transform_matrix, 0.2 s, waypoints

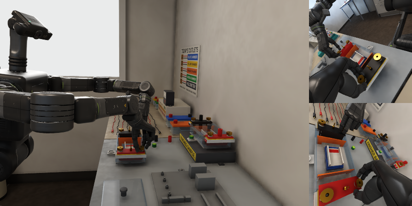R 532 -115 81, 0 0 -100, 70 71 0, 33, tips 14 22 124, 24 70 125, 6 70 125, -10 41 60, -21 40 55. L 535 134 79, 0 0 -100, 38 92 0, 16, tips 17 -32 124, 23 -63 125, 6 -63 124, -10 -40 62, -21 -40 56. Base. Camera 452 -1005 442, 14 97 -19, 99 -14 3
right matrix: -0.714 0.700 0.005 0.532 0.700 0.714 0.000 -0.115 -0.003 0.003 -1.000 0.081; gripper: 0.033; thumb: 0.014 0.022 0.124; index: 0.024 0.070 0.125; middle: 0.006 0.070 0.125; ring: -0.010 0.041 0.060; little: -0.021 0.040 0.055
left matrix: -0.923 0.384 0.000 0.535 0.384 0.923 0.001 0.134 0.001 0.001 -1.000 0.079; gripper: 0.016; thumb: 0.017 -0.032 0.124; index: 0.023 -0.063 0.125; middle: 0.006 -0.063 0.124; ring: -0.010 -0.040 0.062; little: -0.021 -0.040 0.056
base: 0.000 0.000 0.000

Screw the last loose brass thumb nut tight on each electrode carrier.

right matrix: -0.717 0.697 0.001 0.531 0.697 0.717 0.001 -0.116 0.000 0.002 -1.000 0.080; gripper: 0.034; thumb: 0.015 0.022 0.124; middle: 0.007 0.071 0.125; ring: -0.010 0.040 0.065; little: -0.021 0.039 0.056
left matrix: -0.788 0.615 -0.001 0.534 0.615 0.788 0.001 0.133 0.001 0.000 -1.000 0.080; gripper: 0.001; thumb: 0.017 -0.057 0.115; index: 0.021 -0.049 0.121; middle: 0.006 -0.051 0.119; ring: -0.010 -0.041 0.057; little: -0.021 -0.040 0.053
base: 0.001 0.000 0.000
